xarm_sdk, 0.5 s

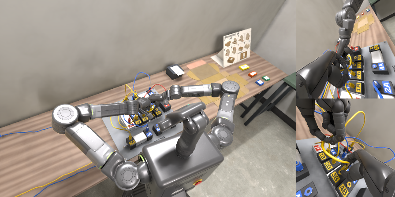R 444 -91 916, -10 22 -97, 78 63 6, 7, tips 15 34 124, 24 55 125, 5 58 126, -10 42 56, -22 42 51. L 392 -22 989, 11 -16 -98, -58 79 -19, 0, tips 18 -39 107, 19 -53 109, 6 -45 63, -10 -43 56, -22 -42 51. Base. Camera -171 291 1863, 56 -32 -76, -39 -92 10
right.set_servo_cartesian([443.8, -91.4, 916.1, 176.4, -13.2, 129.7])
right.set_gripper_position(65)
right.move_thumb(15.0, 34.3, 124.0)
right.move_index(24.1, 55.4, 125.0)
right.move_middle(5.2, 57.8, 125.5)
right.move_ring(-9.7, 42.0, 56.1)
right.move_little(-21.7, 41.6, 50.9)
left.set_servo_cartesian([392.3, -22.1, 989.3, -169.0, -0.3, -143.5])
left.set_gripper_position(0)
left.move_thumb(17.7, -39.3, 106.9)
left.move_index(19.2, -53.0, 109.0)
left.move_middle(6.2, -44.7, 62.8)
left.move_ring(-10.1, -42.6, 55.6)
left.move_little(-22.0, -41.8, 50.6)
base.move(0.0, 0.0, 0.0)

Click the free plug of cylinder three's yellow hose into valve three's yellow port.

right.set_servo_cartesian([444.2, -91.3, 912.5, 176.8, -10.7, 129.7])
right.set_gripper_position(0)
right.move_thumb(16.3, 48.5, 118.7)
right.move_index(21.7, 48.5, 122.3)
right.move_middle(5.4, 50.7, 121.8)
right.move_ring(-9.8, 42.2, 55.9)
right.move_little(-21.4, 41.6, 50.9)
left.set_servo_cartesian([392.3, -22.2, 989.3, -169.0, -0.3, -143.6])
left.move_thumb(18.4, -47.8, 102.1)
left.move_index(20.9, -43.8, 103.1)
left.move_middle(6.2, -44.5, 63.5)
left.move_ring(-10.2, -42.9, 55.4)
left.move_little(-21.6, -41.8, 50.6)
base.move(0.1, -0.1, 0.0)
